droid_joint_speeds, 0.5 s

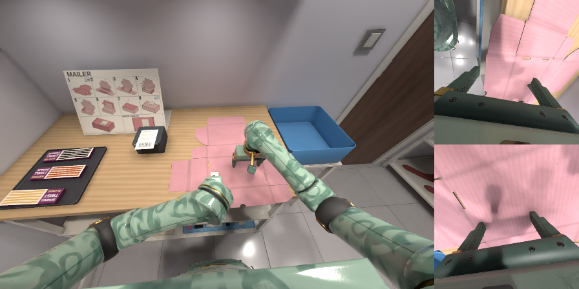R joints 35 18 -35 99 76 -133 88, 477 -158 16, 15 0 -99, 2 100 0, 95. L joints 36 9 -72 121 63 -139 39, 337 -24 51, 43 -10 -90, 90 0 43, 110. Torso joints 360. Base. Head -5 49. Camera 134 -6 544, 66 -5 -75, -8 -100 0

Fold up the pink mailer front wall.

[-0.01, 0.00, 0.00, -0.01, -0.02, 0.03, -0.02, 0.13, 0.09, 0.08, -0.16, -0.26, -0.35, 0.59, -0.27, 0.00, 0.000, 0.000, 0.000, 0.000, 0.00, 0.00]
